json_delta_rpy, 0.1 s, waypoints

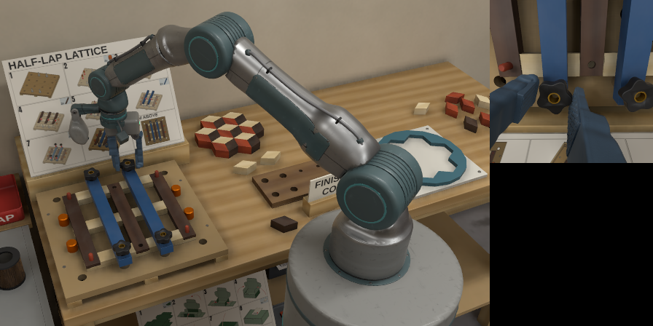R 632 354 96, 0 0 -100, 29 96 0, 40. Base. Camera -655 604 1077, 72 -34 -60, -41 -91 2

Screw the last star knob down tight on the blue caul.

{"arm": {"position": {"x": -0.7, "y": -0.1, "z": 0.3}, "rotation": {"roll": 0.0, "pitch": 0.2, "yaw": 0.3}, "grip": 0.55}, "base": {"forward": -0.1, "left": 0.8, "turn_left": 0.0}}
